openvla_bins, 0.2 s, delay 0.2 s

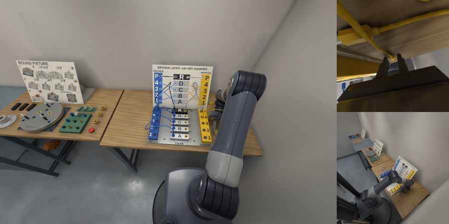R 307 119 733, -13 99 6, 98 14 -12, 26. Base. Camera 662, 0 -63 -78

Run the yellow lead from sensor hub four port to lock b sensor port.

128 128 128 128 128 128 0 128 128 128
